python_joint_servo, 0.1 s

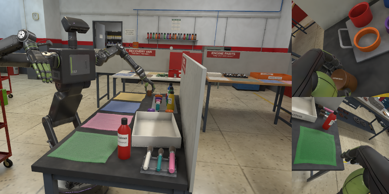R joints 66 95 -37 125 -91 81 -148, 368 -386 304, 0 0 -100, 100 0 0, 96, tips 15 -12 123, 21 106 124, 4 106 125, -13 107 122, -28 104 102. L joints 48 115 -93 101 48 -20 74, 239 666 43, 1 -1 -100, -69 -72 -1, 37, tips 16 -20 124, 21 -72 125, 3 -72 126, -12 -66 122, -27 -87 109. Torso joints 443. Base. Camera 1360 -832 481, -59 76 -25, 78 62 4
right.servo_j([1.157, 1.663, -0.653, 2.173, -1.583, 1.410, -2.589])
right.gripper.move(0.096)
right.move_thumb(0.015, -0.012, 0.123)
right.move_index(0.021, 0.106, 0.124)
right.move_middle(0.004, 0.106, 0.125)
right.move_ring(-0.013, 0.107, 0.122)
right.move_little(-0.028, 0.104, 0.102)
left.servo_j([0.840, 2.000, -1.622, 1.771, 0.846, -0.351, 1.300])
left.gripper.move(0.037)
left.move_thumb(0.016, -0.020, 0.124)
left.move_index(0.021, -0.072, 0.125)
left.move_middle(0.003, -0.072, 0.126)
left.move_ring(-0.012, -0.066, 0.122)
left.move_little(-0.027, -0.087, 0.109)
torso.move(0.443)
base.move(0.000, 0.000, 0.000)

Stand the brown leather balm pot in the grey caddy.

right.servo_j([1.157, 1.664, -0.653, 2.173, -1.583, 1.409, -2.589])
left.servo_j([0.809, 2.020, -1.584, 1.784, 0.889, -0.352, 1.270])
left.gripper.move(0.022)
left.move_thumb(0.016, -0.035, 0.120)
left.move_index(0.020, -0.062, 0.123)
left.move_middle(0.004, -0.066, 0.124)
left.move_little(-0.027, -0.086, 0.109)
